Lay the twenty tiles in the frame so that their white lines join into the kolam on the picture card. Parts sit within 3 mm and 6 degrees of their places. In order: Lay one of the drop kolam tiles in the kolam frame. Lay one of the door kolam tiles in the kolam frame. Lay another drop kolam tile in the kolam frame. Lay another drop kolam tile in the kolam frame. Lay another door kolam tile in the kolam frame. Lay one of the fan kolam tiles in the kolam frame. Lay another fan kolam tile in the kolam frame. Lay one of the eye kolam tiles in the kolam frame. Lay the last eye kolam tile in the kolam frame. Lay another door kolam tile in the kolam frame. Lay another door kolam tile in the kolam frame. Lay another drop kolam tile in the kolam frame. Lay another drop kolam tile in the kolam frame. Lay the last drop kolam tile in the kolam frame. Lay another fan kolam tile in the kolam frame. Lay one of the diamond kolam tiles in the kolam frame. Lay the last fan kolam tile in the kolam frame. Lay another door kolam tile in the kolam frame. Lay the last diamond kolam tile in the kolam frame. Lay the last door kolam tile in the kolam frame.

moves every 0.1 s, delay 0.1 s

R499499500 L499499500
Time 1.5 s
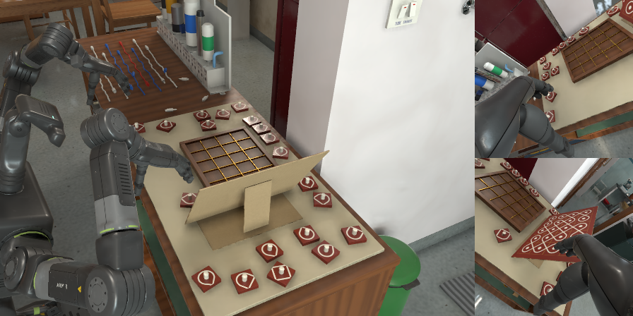C538 R457667438500600500584500555096t515488623i521606624m504606625r487607622l472604602e450665362 L404665534500600500416500445096t515512623i521394624m504394625r487393622l472396602e329656562

R498496499 L498496499
R497489498500500499500e505497506 L497489498500500499500e507499502
R496480498e506492508 L496480497501500499500e510494502
R495473498501500499500e505486509 L495473497501500499500e511488501
R496470498e503481508 L496470498e510484498
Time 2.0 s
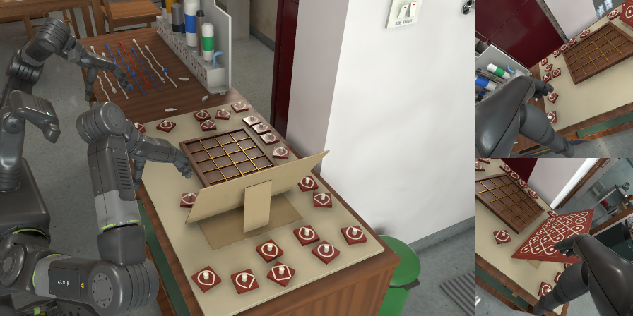C538 R457662438501600500584499555096t515488623i521606624m504606625r487607622l472604602e451664364 L403660533501600500416501445096t515512623i521394624m504394625r487393622l472396602e331655562

R498470499e500479506 L498470499e507482497
R499474500e498479504 L500474500500500500500e504482497
R500477500e497480502 L500477501e502483497
R500479500e497481501 L499479500e501483497
R499478500e496480500 L499479500e500483497
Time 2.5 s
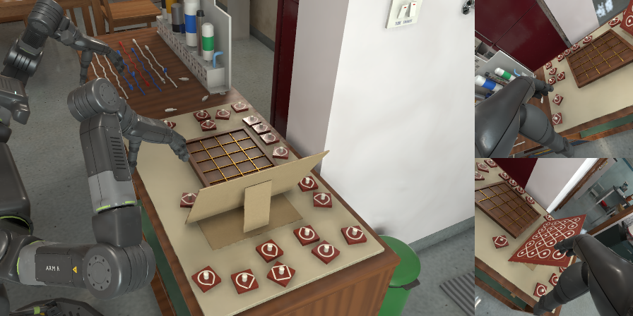C538 R456649437501600501584499555096t515488623i521606624m504606625r487607622l472604602e451654366 L403647533501600501416501445096t515512623i521394624m504394625r487393622l472396602e334647561

R499478500e496480500 L499478500e501482496
R499478501e496480501 L500478500e502483496
R500480501e496482500 L500480500e502484497
R501479501e496481501 L501480501e502484496
R501480500e497482501 L500481501e502486496
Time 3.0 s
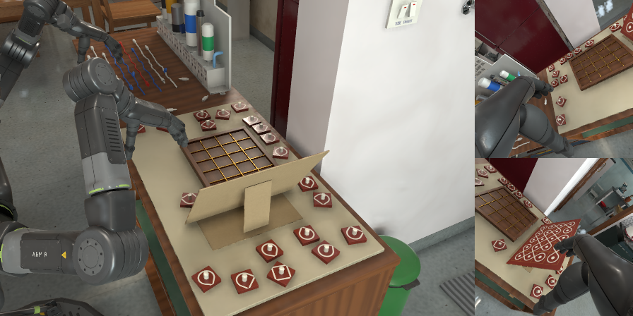C538 R456640438501600501584499555096t515488623i521606624m504606625r487607622l472604602e449644366 L403637533501600501416501445096t515512623i521394624m504394625r487393622l472396602e334638559

R500482500e498484502 L500482501e504487496
R500483501e498484501 L501484501499500501500e504488497
R501487501499500500500e498486500 L501487501e505490497
R501494501499500501500e500493501 L501494501e506498498
Re501500502 Le505503500
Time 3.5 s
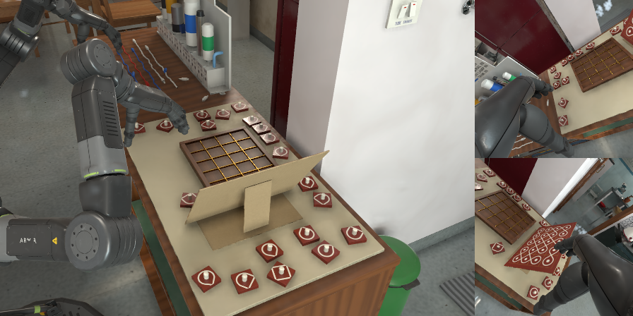C538 R457632438501600500584500555096t515488623i521606624m504606625r487607622l472604602e447636367 L404630533500600500416500445096t515512623i521394624m504394625r487393622l472396602e336632557

R500500501
L499498500
hold
hold
B502500501
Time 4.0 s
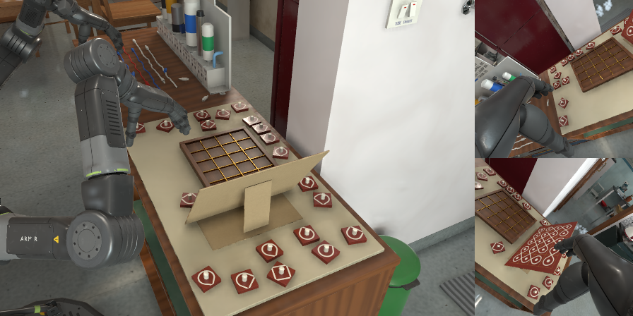C538 R458633438500600500584500555096t515488623i521606624m504606625r487607622l472604602e448636367 L404630534500600500416500445096t515512623i521394624m504394625r487393622l472396602e337633558

B511499504
L500499500 B524497510
B538495516
B548494520
B554493521
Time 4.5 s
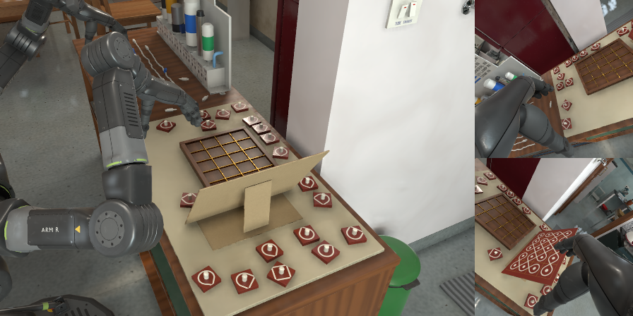C538 R466632447500600500582500558096t515488623i521606624m504606625r487607622l472604602e457636374 L410630540500600500418500443096t515512623i521394624m504394625r487393622l472396602e341633561

B555493522
B550494521
B541496517
B530497512
B514498506
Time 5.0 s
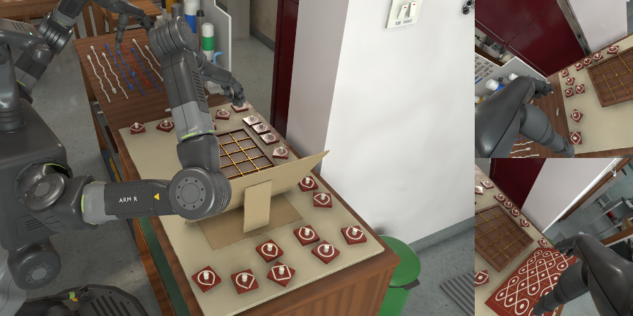C538 R489633469499600500578501563096t515488623i521606624m504606625r487607622l472604602e484636395 L426630558500600500422499437096t515512623i521394624m504394625r487393622l472396602e355633574

hold
hold
hold
hold
hold
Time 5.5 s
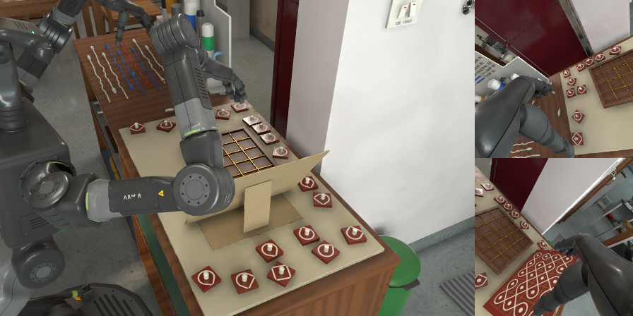C538 R488632469500600500577500564096t515488623i521606624m504606625r487607622l472604602e487636398 L425629558500600500423500437096t515512623i521394624m504394625r487393622l472396602e356633575

hold
hold
hold
hold
hold
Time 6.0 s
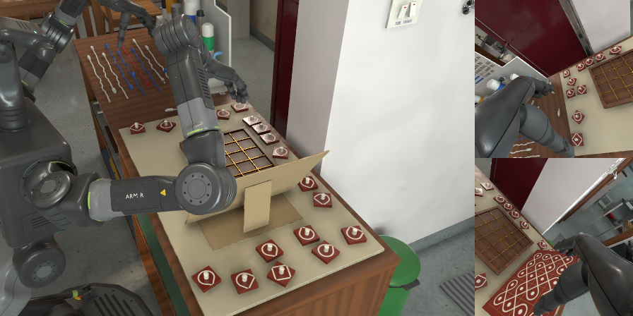C538 R489632470500600500577500564096t515488623i521606624m504606625r487607622l472604602e487636398 L426630559500600500423500437096t515512623i521394624m504394625r487393622l472396602e357633575

hold
hold
Ri501500500m501500500r500484501l500495502
Ri502500500r500456492l502471507
Ri502500500m502500500r502438465l506442491
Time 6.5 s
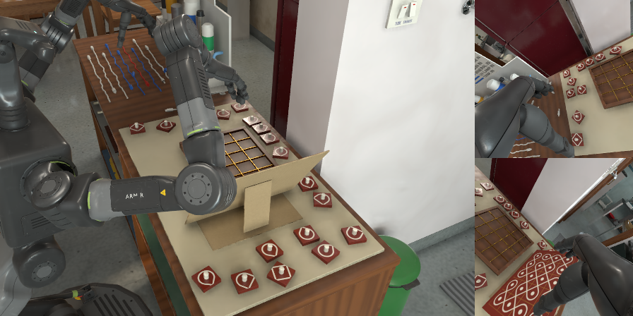C538 R489632470500600500577500564096t515488623i522605624m504606625r487597623l472600604e487636398 L426630559500600500423500437096t515512623i521394624m504394625r487393622l472396602e357633575

Rr503453448l507442463
Rr502479458l505468455
Rl501493470
Rl500500490
Rr500500498l501500498
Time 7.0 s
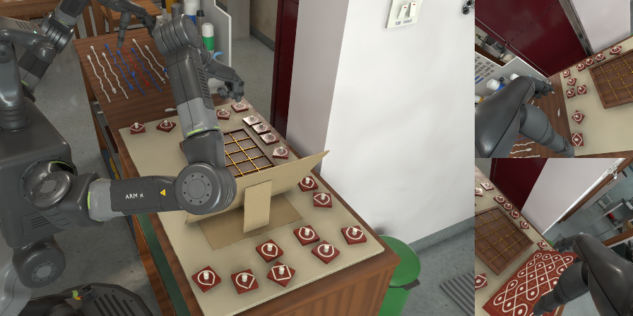C538 R489632470500600500577500564096t515488623i523606624m506606625r490540570l478539564e487636398 L426630559500600500423500437096t515512623i521394624m504394625r487393622l472396602e357633575

Rr500500498l501500498
R498499501501500501500r500500498
R496500503502501502500r500500498l500500498
R495500505504502503500l500500498
R493501507505503505500e499499496
R492501509507503507500r500501499e499499497
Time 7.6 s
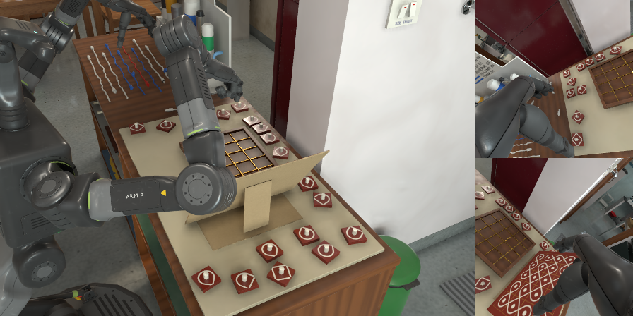C538 R488633472497600503578500562096t515488623i523606624m506606625r490540567l479539561e487637399 L426630559500600500423500437096t515512623i521394624m504394625r487393622l472396602e357633575

R491501511508504508500l500500499e499499497
R489501513509504510500e500502497
R487501514510506512500e499500495
R485500516512507514500e499500496
R483499517513508517500e499501494
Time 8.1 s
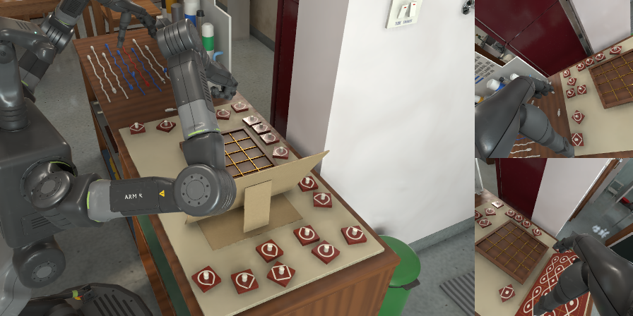C538 R483634478481597518582506557096t515488623i523606624m506606625r490540566l479539560e487636397 L426630559500600500423500437096t515512623i521394624m504394625r487393622l472396602e357633575

R482500518513508519500e499501495
R481499518513509522500e498499494
R480497518513511525500e498499494
R479495518513512528500e498500493
R478494518513513531500e499503493
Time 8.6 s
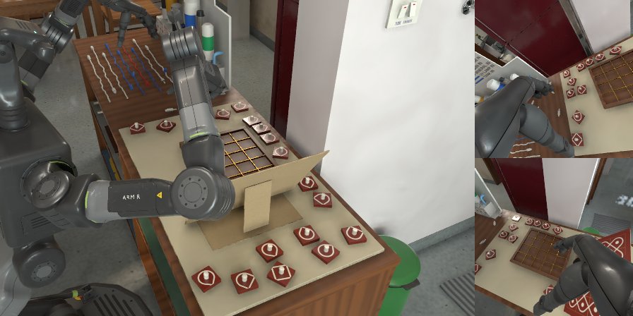C538 R473633488455579542585525546096t515488623i523606624m506606625r490540566l479539560e486636394 L426630559500600500423500437096t515512623i521394624m504394625r487393622l472396602e357633575

R479492518512514534500e498501492
R480490517511516537500e498501492
R482487516510517540500e498501493
R483486515508517544500e498502491
R487484513507517546500e498503491
